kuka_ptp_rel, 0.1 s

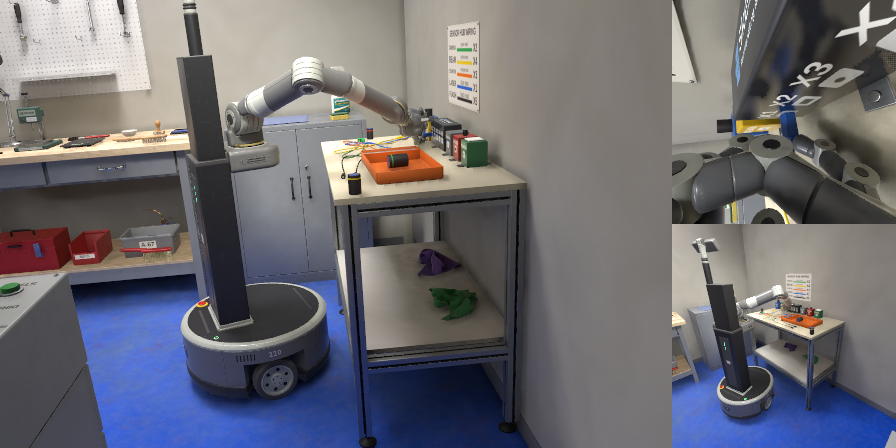R joints 70 66 66 100 14 16 79, 770 -94 914, 74 52 -43, -31 -31 -90, 16, tips 0 -20 168, 30 -52 60, 0 20 176, -30 -53 59. Torso joints 661. Base. Camera -405 -2128 1274, 33 89 -30, 93 -37 -8

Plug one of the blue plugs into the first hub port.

GRIP(19.8)
SET_middle({middle_x 0.0, middle_y 3.3, middle_z 1.6})
